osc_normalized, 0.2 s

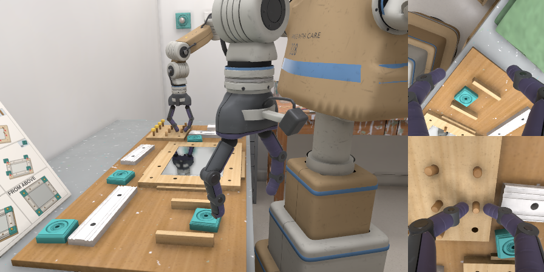R 388 -448 46, 0 0 -100, -96 30 0, 18, tips 0 -18 146, 0 17 146. L 356 348 171, 0 0 -100, 91 41 0, 80, tips 0 48 146, 0 -48 146. Base. Camera 465 691 374, -14 -94 -30, -99 16 -3

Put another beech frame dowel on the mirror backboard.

[0.000, 0.000, 0.000, 0.000, 0.000, 0.000, 0.87, 0.000, 0.030, -0.002, 0.000, -0.033, -0.004, 0.000, 0.000, 0.000, 0.000, 0.000, 0.000, -0.27, 0.000, 0.000, 0.000, 0.000, 0.000, 0.000, 0.000, 0.000, 0.000]
